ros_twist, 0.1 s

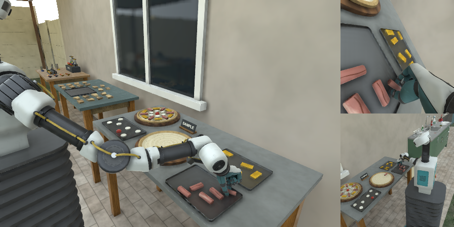R 504 -652 20, 4 -25 -97, 99 15 0, 7, tips 15 31 124, 15 63 126, 7 44 74, -10 41 66, -21 39 59. Base. Camera -121 -905 585, 70 62 -36, 67 -75 0

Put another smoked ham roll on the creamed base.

twist: {linear: {x: 0.001, y: -0.002, z: 0.049}, angular: {x: 0.00, y: 0.00, z: 0.00}}
gripper: {position: 0.000}
thumb: {thumb_x: 0.004, thumb_y: 0.010, thumb_z: -0.003}
index: {index_x: 0.000, index_y: 0.000, index_z: 0.000}
middle: {middle_x: 0.000, middle_y: 0.000, middle_z: 0.000}
ring: {ring_x: 0.000, ring_y: 0.000, ring_z: 0.000}
little: {little_x: 0.000, little_y: 0.000, little_z: 0.000}
cmd_vel: {linear: {x: 0.000, y: 0.000}, angular: {z: 0.00}}
